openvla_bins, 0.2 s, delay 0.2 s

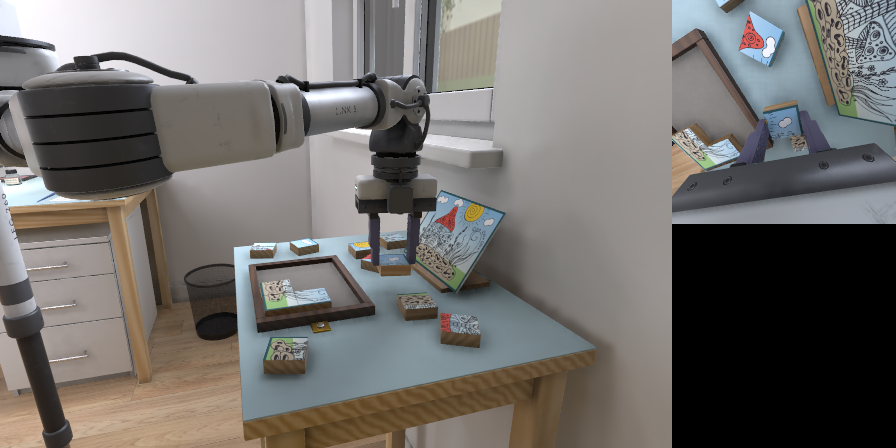R 87 48 592, 2 96 28, 100 -3 5, 44. Base. Camera 1013, -2 -96 -28

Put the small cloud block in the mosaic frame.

113 130 120 130 196 147 78 128 128 128
